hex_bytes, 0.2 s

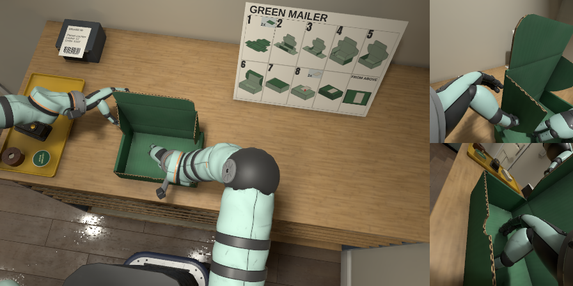R -150 936 281, -1 100 1, -68 -1 74, 59, tips 12 2 104, 18 73 105, 3 74 105. L -231 807 388, 69 67 -28, -38 0 -92, 63, tips 11 0 104, 18 -76 105, 3 -76 105. Base. Camera 950, 0 94 35, 100 0 0

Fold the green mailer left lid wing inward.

80080080080080080048680080080080080080080080080085F7A686480080080038880E7F280B800800800800800800800800800
